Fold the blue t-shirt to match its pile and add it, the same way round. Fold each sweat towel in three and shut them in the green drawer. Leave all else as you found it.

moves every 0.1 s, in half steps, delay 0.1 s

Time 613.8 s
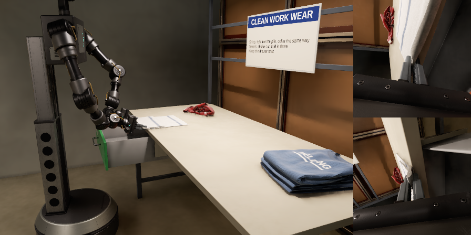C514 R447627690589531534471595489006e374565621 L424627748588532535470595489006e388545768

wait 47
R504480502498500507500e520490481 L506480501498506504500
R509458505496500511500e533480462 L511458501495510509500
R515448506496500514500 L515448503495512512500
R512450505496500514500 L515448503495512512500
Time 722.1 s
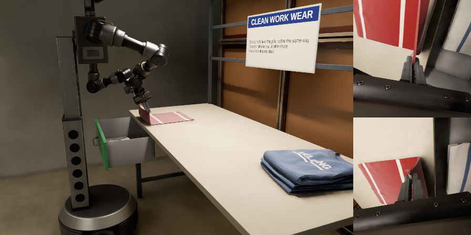C514 R449605712534593516415537462004e474511673 L423597771536593511411537473003e338570790

hold
hold
hold
hold
B494500500
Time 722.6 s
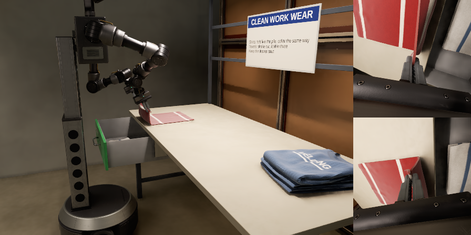C514 R449605712534593516415537462004e474511673 L423597771536593511411537473003e338570790

B480500500
B465500500
B455500500
L486494496 B453500500
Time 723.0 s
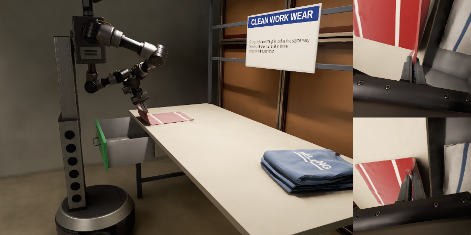C514 R443606710533593516415537462004e466510670 L417598769535593511411536473003e330570787

B460500500
B474500500
hold
hold
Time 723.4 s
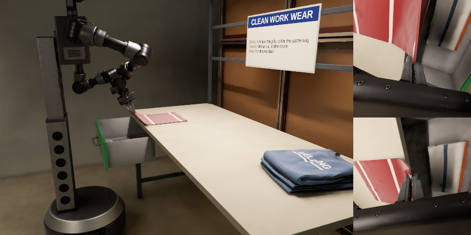C514 R425604704535592516416538462004e451511665 L399596763536593511412538473003e315570783

hold
hold
hold
hold
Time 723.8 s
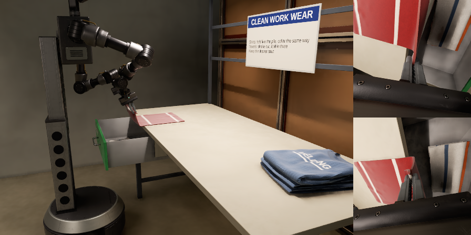C514 R426605705534593516415537462004e451510665 L401597764535593511411537473003e315570782

hold
hold
hold
hold
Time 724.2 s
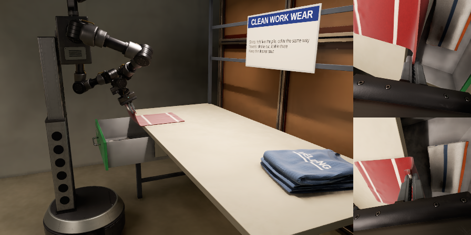C514 R426605705534593516415537462004e450511665 L400597763536593511411537473003e314570782

hold
hold
hold
hold
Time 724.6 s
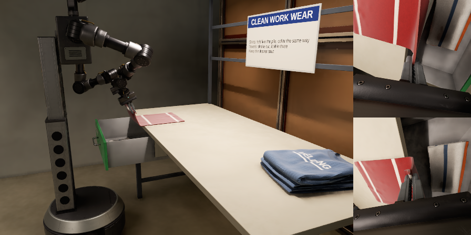C514 R425605705534593516415538462004e450511665 L400597763536593511411537473003e315570782

R485500494 L485500494
R470498489 L471498490
R475498492 L475498492
L490500498
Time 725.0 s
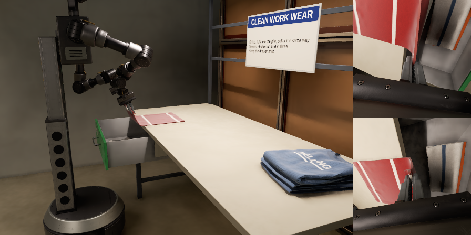C514 R423605704534593516415537462004e450512667 L397597763536593511411537473003e313570783

R511502504 L512502505
R525504508 L529504510
R532502510498502501500 L536502512
R530500509 L536502512500498500500
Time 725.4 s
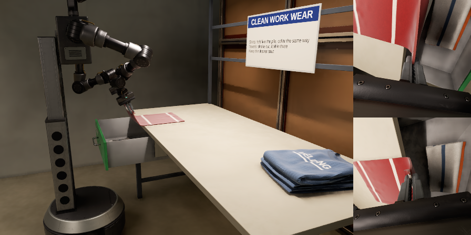C514 R424605704534593516415537462004e450512666 L398597763536593511411537473003e314570783

R529500510 L533500514
R529502513 L533502514
R529506513 L534506513
R527510511500502503500e504492489 L534512513
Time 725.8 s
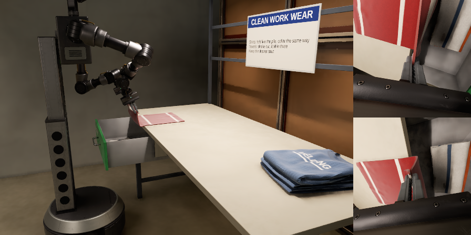C514 R430605707534593515415537462004e451510663 L406598766536593511411537472003e319571782

R528512508e504492492 L534514513500498500500
R526510510 L533514514
R525510511500500503500 L531514513498498501500
R525510511 L531516513
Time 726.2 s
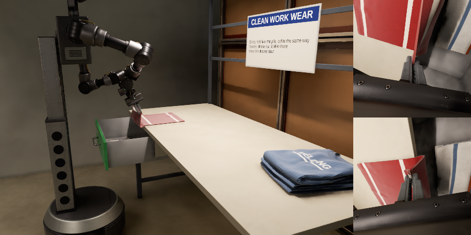C514 R436608709533593514414536463004e452508661 L413601769535593512412537471003e325571784

R525514508498500504500 L531518513500500503500
R522516508498500504500 L530520514500500503500
R521516506499502506500 L530522511500498503500
R519516507498502507500 L527524511500498503500
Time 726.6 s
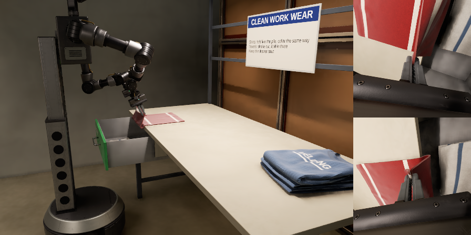C514 R441610711532594514414534463004e452509660 L419604771534593511411535471003e331570785

R519516507 L529524513498498504500
R520516509497500505500 L527524511497498505500
R519518507496500508500 L529528510496500511500
R519522507496502511500 L526534510494500518500
